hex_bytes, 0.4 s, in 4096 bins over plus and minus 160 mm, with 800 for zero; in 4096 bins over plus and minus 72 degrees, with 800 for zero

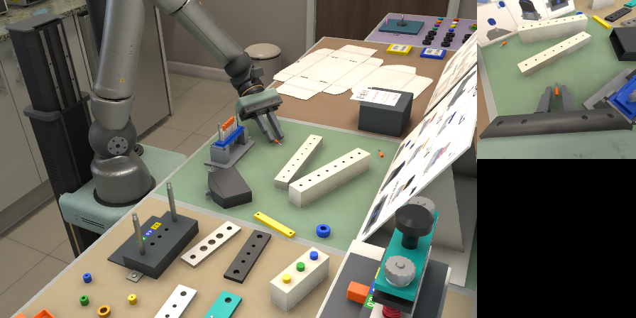R 59 606 1053, 39 62 -68, -87 0 -49, 18. Camera 623, -3 54 84, 100 6 0

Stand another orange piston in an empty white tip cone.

8017FB80D800800800FF8
